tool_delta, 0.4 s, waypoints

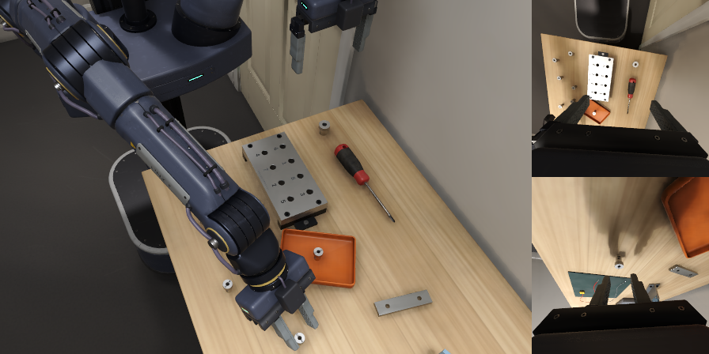R 56 705 207, 42 81 -41, 70 0 72, 36. L 105 480 594, 0 100 0, 89 0 47, 110. Camera 1567, 0 81 58, 100 0 0

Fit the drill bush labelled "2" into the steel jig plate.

R513501521 L500500500500500500500
